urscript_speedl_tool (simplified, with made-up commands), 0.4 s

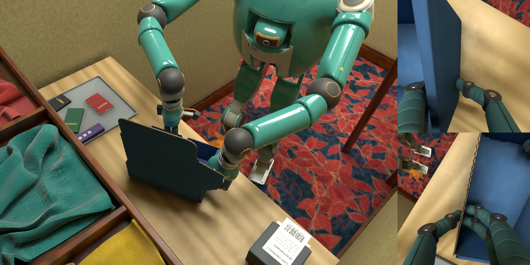R -60 842 670, 0 100 0, -13 0 -99, 0, tips 0 -10 145, 12 8 146, -12 2 145. L 62 884 510, -23 97 2, 90 22 -38, 3, tips 0 -6 140, 12 -27 145, -12 -27 145. Base. Camera 1669, 2 77 63, 100 -2 0

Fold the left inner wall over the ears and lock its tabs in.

right: speedl(in_tool([0.000, 0.000, 0.000, 0.00, 0.00, 0.00]), a=5)
right: rq_move(255)
right: set_thumb([0.000, 0.000, 0.000])
right: set_index([0.000, 0.000, 0.000])
right: set_middle([0.000, 0.000, 0.000])
left: speedl(in_tool([0.001, 0.003, 0.009, 0.00, 0.00, 0.00]), a=5)
left: rq_move(255)
left: set_thumb([0.000, 0.000, 0.000])
left: set_index([0.000, 0.007, -0.002])
left: set_middle([0.000, 0.008, -0.001])
set_base([0.000, 0.000, 0.000])
